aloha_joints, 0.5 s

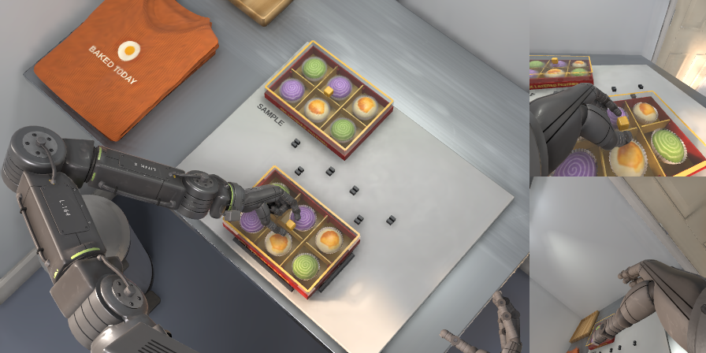R joints 28 29 -5 119 77 -53 67, 518 -109 1135, 2 100 -3, 100 -2 5, 81, tips 13 -10 103, 18 89 104, 3 90 105, -11 90 102, -24 88 86. L joints 36 90 -70 127 12 -13 122, 431 256 870, 18 -70 -69, -97 -24 0, 17, tips 13 -19 104, 13 -60 105, 5 -37 58, -9 -34 51, -18 -33 47. Torso joints 682. Camera 155 -202 2333, 18 35 -92, 82 -57 -5
[0.623, 1.563, -1.221, 2.214, 0.213, -0.227, 2.126, 0.21, 0.013, -0.019, 0.104, 0.013, -0.060, 0.105, 0.005, -0.037, 0.058, -0.009, -0.034, 0.051, -0.018, -0.033, 0.047, 0.490, 0.513, -0.080, 2.078, 1.343, -0.926, 1.165, 1.00, 0.013, -0.010, 0.103, 0.018, 0.089, 0.104, 0.003, 0.090, 0.105, -0.011, 0.090, 0.102, -0.024, 0.088, 0.086, 0.682]

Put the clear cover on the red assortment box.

[0.640, 1.639, -1.161, 2.272, 0.473, -0.228, 1.930, 0.41, 0.013, -0.008, 0.104, 0.012, -0.071, 0.105, 0.005, -0.037, 0.061, -0.009, -0.034, 0.055, -0.018, -0.034, 0.049, 0.489, 0.513, -0.080, 2.079, 1.343, -0.926, 1.165, 1.00, 0.013, -0.010, 0.103, 0.018, 0.089, 0.104, 0.003, 0.090, 0.105, -0.011, 0.090, 0.102, -0.024, 0.088, 0.086, 0.682]
